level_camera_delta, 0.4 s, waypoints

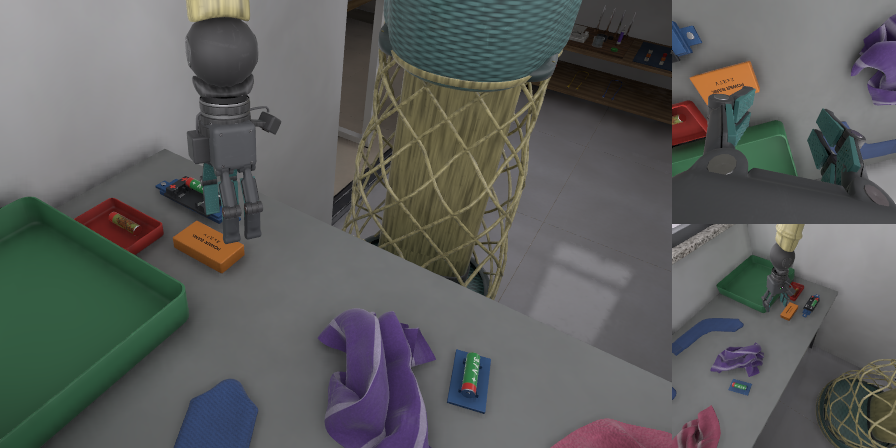R -119 489 604, 2 98 -18, 46 -17 -87, 80. Camera 626, 4 63 77, 100 -6 0

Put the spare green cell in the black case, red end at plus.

R631500434505530483500
